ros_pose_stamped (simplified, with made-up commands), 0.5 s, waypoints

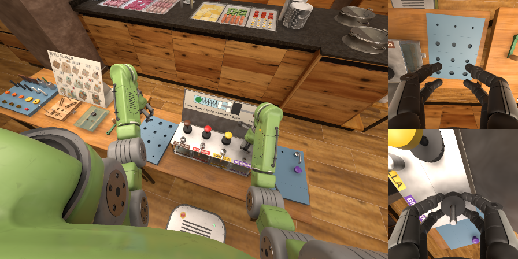R 510 -144 158, 0 0 -100, 93 -36 0, 33, tips 18 -25 147, 18 24 146, -18 25 147, -18 -25 147. L 486 415 230, 0 0 -100, 4 100 0, 44, tips 18 30 146, 18 -30 147, -18 -30 147, -18 30 147. Base. Camera 101 21 840, 52 16 -84, 28 -96 0
right_pose: {position: {x: 0.5100, y: -0.1442, z: 0.1585}, orientation: {x: 0.826, y: 0.564, z: 0.000, w: 0.001}}
right_gripper: {position: 0.0326}
right_thumb: {thumb_x: 0.0180, thumb_y: -0.0249, thumb_z: 0.1465}
right_index: {index_x: 0.0184, index_y: 0.0238, index_z: 0.1464}
right_middle: {middle_x: -0.0184, middle_y: 0.0249, middle_z: 0.1469}
right_ring: {ring_x: -0.0184, ring_y: -0.0246, ring_z: 0.1467}
left_pose: {position: {x: 0.4864, y: 0.4153, z: 0.2297}, orientation: {x: 0.020, y: 1.000, z: 0.000, w: 0.001}}
left_gripper: {position: 0.0439}
left_thumb: {thumb_x: 0.0181, thumb_y: 0.0302, thumb_z: 0.1464}
left_index: {index_x: 0.0184, index_y: -0.0297, index_z: 0.1467}
left_middle: {middle_x: -0.0184, middle_y: -0.0300, middle_z: 0.1467}
left_ring: {ring_x: -0.0184, ring_y: 0.0297, ring_z: 0.1465}
base: {forward: 0.0000, left: 0.0000, turn_left: 0.000}

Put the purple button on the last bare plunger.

right_pose: {position: {x: 0.5104, y: -0.1475, z: 0.2062}, orientation: {x: 0.662, y: 0.749, z: 0.000, w: 0.001}}
right_gripper: {position: 0.0461}
right_thumb: {thumb_x: 0.0180, thumb_y: -0.0318, thumb_z: 0.1465}
right_index: {index_x: 0.0184, index_y: 0.0318, index_z: 0.1464}
right_middle: {middle_x: -0.0184, middle_y: 0.0309, middle_z: 0.1469}
right_ring: {ring_x: -0.0184, ring_y: -0.0306, ring_z: 0.1468}
left_pose: {position: {x: 0.4865, y: 0.4145, z: 0.2300}, orientation: {x: 0.020, y: 1.000, z: 0.001, w: 0.001}}
left_thumb: {thumb_x: 0.0181, thumb_y: 0.0303, thumb_z: 0.1463}
left_index: {index_x: 0.0184, index_y: -0.0298, index_z: 0.1467}
left_middle: {middle_x: -0.0184, middle_y: -0.0301, middle_z: 0.1467}
left_ring: {ring_x: -0.0184, ring_y: 0.0298, ring_z: 0.1465}
base: {forward: 0.0000, left: 0.0003, turn_left: 0.000}
